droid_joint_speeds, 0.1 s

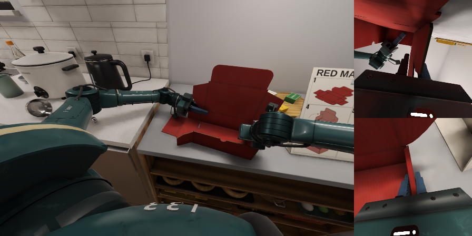R joints 103 21 -110 109 -122 72 -96, 511 -41 904, 61 1 -80, 18 -98 13, 15. L joints 75 58 -90 85 -6 51 -104, 528 161 952, 19 -97 -14, 98 18 6, 22. Torso joints 326. Base. Head 32 40. Camera 98 44 1264, 65 41 -64, 53 -85 0

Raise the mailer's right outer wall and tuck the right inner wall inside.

[-0.03, 0.25, 0.14, 0.10, 0.07, -0.27, 0.01, 0.93, 0.03, 0.35, 0.11, -0.14, -0.11, 0.52, -0.03, 0.80, 0.001, 0.000, 0.000, 0.00, 0.00, 0.00]
